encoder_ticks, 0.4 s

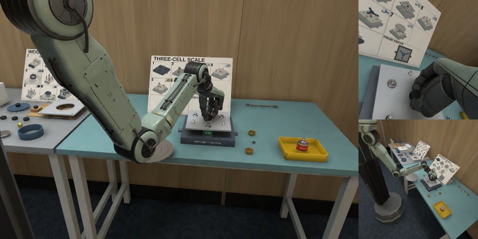R joints -23 20 99 -2 -79 4, 654 261 936, 5 3 -100, 94 33 6, 18, tips 19 36 148, 31 74 150, 8 73 150, -13 52 67. Torso joints 675. Base. Camera 19 -536 1405, 47 77 -44, 86 -52 0
1784,2280,3178,2025,1145,2091,18,19,36,148,31,74,150,8,73,150,-13,52,67,675,0,0,2048

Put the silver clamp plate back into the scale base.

1784,2280,3178,2025,1145,2091,32,19,28,148,32,84,151,8,83,150,-13,50,70,675,0,0,2048
